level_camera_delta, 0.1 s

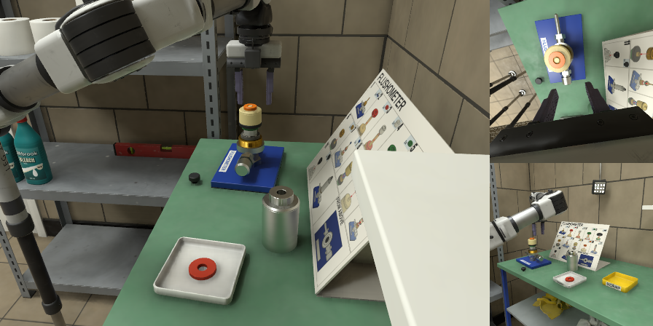R 19 267 801, 1 100 0, 99 -1 -11, 52. Base. Camera 477, -1 47 88, 100 1 0

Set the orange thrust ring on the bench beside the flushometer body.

R493501541500500500500 B500500500
